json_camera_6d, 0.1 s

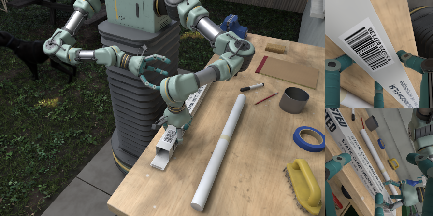R 5 -143 979, 94 34 -5, -13 20 -97, 112, tips 0 -64 147, 56 32 146, -55 32 147. L 60 92 887, 9 63 77, -91 -27 32, 62, tips 0 44 147, 32 -18 146, -32 -19 146. Camera 693, 1 -75 -66
{"right": {"position": [0.005, -0.143, 0.979], "rotation": [0.315, -0.920, -0.232, -0.125, 0.202, -0.971], "gripper": 0.112, "thumb": [0.000, -0.064, 0.147], "index": [0.056, 0.032, 0.146], "middle": [-0.055, 0.032, 0.147]}, "left": {"position": [0.060, 0.092, 0.887], "rotation": [-0.409, 0.727, -0.551, -0.908, -0.267, 0.321], "gripper": 0.062, "thumb": [0.000, 0.044, 0.147], "index": [0.032, -0.018, 0.146], "middle": [-0.032, -0.019, 0.146]}}

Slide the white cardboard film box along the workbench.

{"right": {"position": [0.005, -0.143, 0.979], "rotation": [0.316, -0.920, -0.232, -0.125, 0.201, -0.971], "gripper": 0.112, "thumb": [0.000, -0.064, 0.147], "index": [0.056, 0.032, 0.147], "middle": [-0.055, 0.032, 0.147]}, "left": {"position": [0.073, 0.065, 0.915], "rotation": [-0.395, 0.736, -0.550, -0.915, -0.261, 0.308], "gripper": 0.047, "thumb": [0.000, 0.027, 0.144], "index": [0.027, -0.007, 0.144], "middle": [-0.026, -0.007, 0.143]}}
